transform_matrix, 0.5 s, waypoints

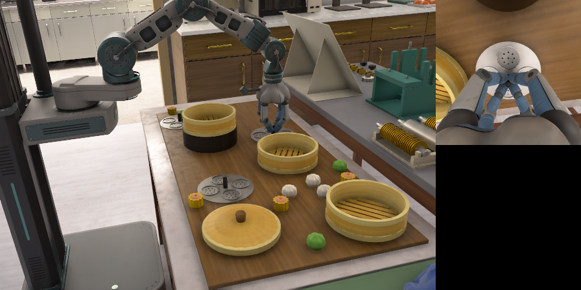R 684 -123 761, 0 0 -100, 83 56 0, 7, tips 0 -14 157, 13 0 157, 0 13 157, -13 0 157. Base. Camera 225 -1367 1306, 19 89 -42, 97 -23 -5
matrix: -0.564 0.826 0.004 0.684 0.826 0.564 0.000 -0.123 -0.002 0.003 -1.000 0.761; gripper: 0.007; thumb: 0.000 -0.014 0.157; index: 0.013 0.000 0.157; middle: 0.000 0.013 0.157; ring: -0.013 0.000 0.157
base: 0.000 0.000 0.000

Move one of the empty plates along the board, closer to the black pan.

matrix: -0.565 0.825 0.001 0.684 0.825 0.565 0.004 -0.124 0.003 0.003 -1.000 0.756; gripper: 0.014; thumb: 0.000 -0.018 0.157; index: 0.018 0.000 0.157; middle: 0.000 0.017 0.157; ring: -0.018 0.000 0.157
base: 0.000 0.000 -0.001
